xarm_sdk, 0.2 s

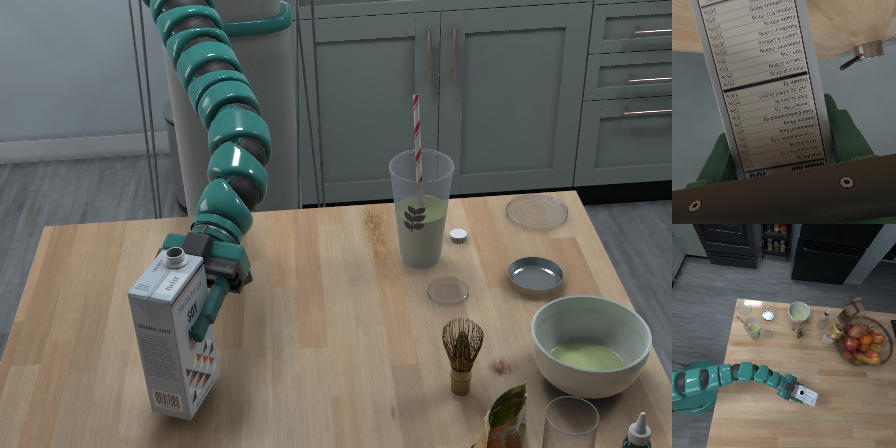R 933 -26 136, 87 -36 -34, 39 92 0, 57. Camera 1893 148 928, -83 3 -56, 6 100 -4
arm.set_servo_cartesian([933.4, -25.9, 136.5, 179.9, 69.9, 157.1])
arm.set_gripper_position(439)

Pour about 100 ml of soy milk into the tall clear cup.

arm.set_servo_cartesian([932.8, -25.3, 149.4, 180.1, 70.1, 157.3])
arm.set_gripper_position(356)
